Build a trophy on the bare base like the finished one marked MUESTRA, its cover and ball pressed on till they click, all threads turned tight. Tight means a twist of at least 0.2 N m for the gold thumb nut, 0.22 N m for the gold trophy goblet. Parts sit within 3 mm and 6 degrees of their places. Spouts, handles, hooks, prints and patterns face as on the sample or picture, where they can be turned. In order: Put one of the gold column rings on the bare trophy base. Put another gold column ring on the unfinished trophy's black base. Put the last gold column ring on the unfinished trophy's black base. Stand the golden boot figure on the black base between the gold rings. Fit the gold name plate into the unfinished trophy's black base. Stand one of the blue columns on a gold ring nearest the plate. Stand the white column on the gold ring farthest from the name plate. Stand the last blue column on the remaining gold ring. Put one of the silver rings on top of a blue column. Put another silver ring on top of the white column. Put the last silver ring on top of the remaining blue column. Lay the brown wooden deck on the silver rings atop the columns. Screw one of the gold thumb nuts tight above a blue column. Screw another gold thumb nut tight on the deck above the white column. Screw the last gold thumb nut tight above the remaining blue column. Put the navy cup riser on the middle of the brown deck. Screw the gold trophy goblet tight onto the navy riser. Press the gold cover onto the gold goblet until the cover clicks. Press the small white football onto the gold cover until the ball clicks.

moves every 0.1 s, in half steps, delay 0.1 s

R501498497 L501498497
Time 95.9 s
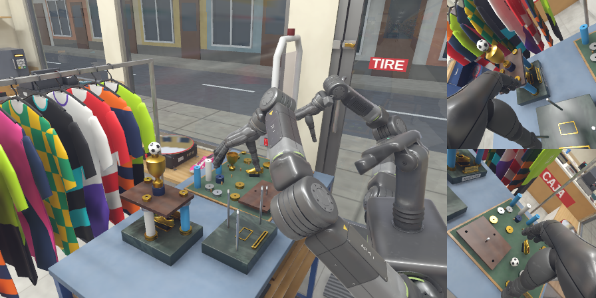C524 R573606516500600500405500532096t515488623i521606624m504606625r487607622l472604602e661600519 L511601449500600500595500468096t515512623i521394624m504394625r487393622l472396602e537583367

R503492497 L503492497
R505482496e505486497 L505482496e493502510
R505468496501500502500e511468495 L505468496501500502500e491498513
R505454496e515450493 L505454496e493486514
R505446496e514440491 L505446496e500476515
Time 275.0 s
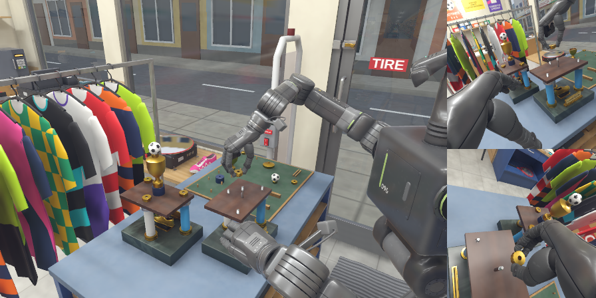C524 R511605445500600500404500472018t515529624i523562625m505561625r490542556l478541551e569561524 L517617380509582556565538434096t515512623i521394624m504394625r487393622l472396602e590622307

R497514402500482500500e458500429
R498548435498488501500e468516455
R501572469e477528480
R502572495
R503552503
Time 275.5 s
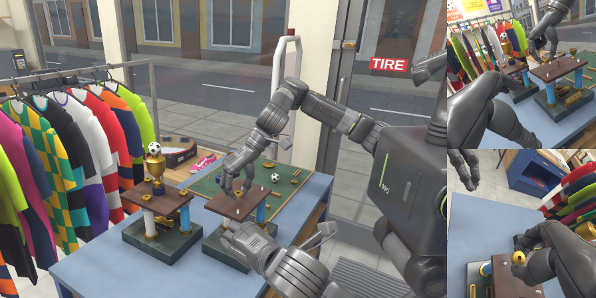C524 R510617430500600500407500464018t515529624i523562625m505561625r490542556l478541551e562564514 L517617380509582556565538434096t515512623i521394624m504394625r487393622l472396602e590622307

R503524503
R503508503
hold
hold
hold
hold
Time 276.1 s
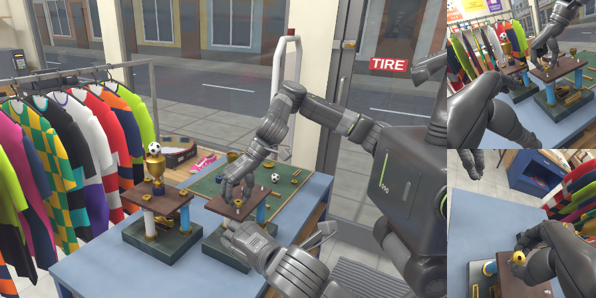C524 R511620430500600500407500464018t515529624i523562625m505561625r490542556l478541551e561566514 L517617380509582556565538434096t515512623i521394624m504394625r487393622l472396602e590622307

Rt500518495r500501500
R503498505
R502498508
hold
hold
hold
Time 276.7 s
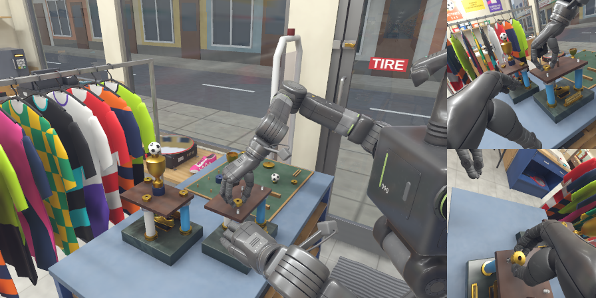C524 R510620431500600500407500464018t514529624i523562625m505561625r490543556l478541551e561566515 L517617380509582556565538434096t515512623i521394624m504394625r487393622l472396602e590622307

R504506498
R505514496
R505520496
R502516499
R501514502t502519494m501492496
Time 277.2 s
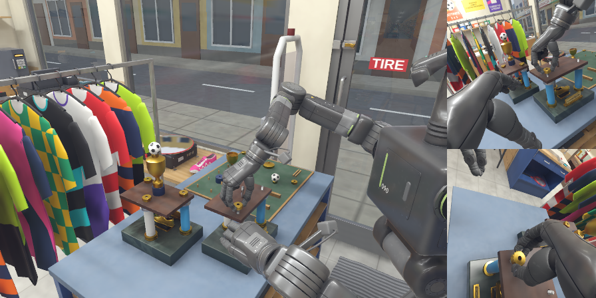C524 R511624430500600500407500464018t514529624i523562625m505561625r490543556l478541551e560567514 L517617380509582556565538434096t515512623i521394624m504394625r487393622l472396602e590622307

R502512504500502500500
R502506504500516500500
R502500504501530502500
R501498502501540502500
R501498502500542500500t504519494e493482466
